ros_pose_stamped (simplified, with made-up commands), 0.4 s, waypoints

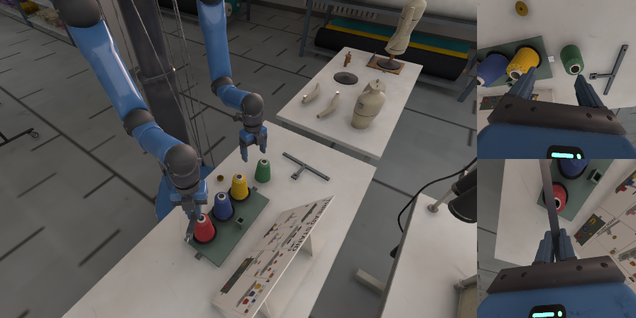R 619 -175 238, 5 -3 -100, 51 86 0, 15. L 476 148 183, 9 0 -100, 1 100 0, 76. Base. Camera 1010 -264 884, -57 36 -74, 55 84 -1
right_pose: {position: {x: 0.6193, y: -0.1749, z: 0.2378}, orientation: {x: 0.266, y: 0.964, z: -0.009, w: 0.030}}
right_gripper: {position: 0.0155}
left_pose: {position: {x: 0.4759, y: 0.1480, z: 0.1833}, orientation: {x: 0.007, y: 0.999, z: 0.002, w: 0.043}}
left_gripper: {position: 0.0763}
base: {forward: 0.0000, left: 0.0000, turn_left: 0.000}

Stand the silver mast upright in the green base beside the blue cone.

right_pose: {position: {x: 0.6496, y: -0.1130, z: 0.2735}, orientation: {x: 0.079, y: 0.972, z: -0.015, w: 0.219}}
right_gripper: {position: 0.0055}
left_pose: {position: {x: 0.4750, y: 0.1473, z: 0.1833}, orientation: {x: 0.007, y: 0.999, z: 0.001, w: 0.044}}
base: {forward: -0.0005, left: -0.0001, turn_left: 0.000}
